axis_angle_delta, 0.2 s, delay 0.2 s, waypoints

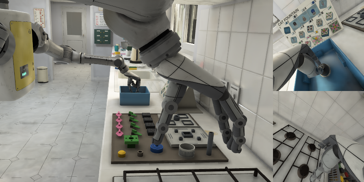R 547 -525 303, 0 0 -100, 98 -18 0, 104, tips 9 -10 133, 25 112 135, 6 113 135, -11 113 131. L 594 652 66, 0 -6 -100, -100 -5 0, 4, tips 16 -36 135, 17 -64 136, 7 -47 72, -11 -45 64. Base. Camera 397 -886 479, 13 96 -25, 99 -13 3

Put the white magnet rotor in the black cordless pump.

right position: 0.0 -0.1 0.0; rotation: -0.06 0.99 0.09 0.4; middle: 0.0 0.0 0.0
left position: -0.1 0.0 -1.4; rotation: 0.48 0.76 0.44 0.1; gripper: 0.0; thumb: 0.0 -0.8 -0.2; index: 0.1 0.6 -0.2; middle: 0.0 0.0 0.0; ring: 0.0 0.0 0.0
base: 0.0 0.0 0.0
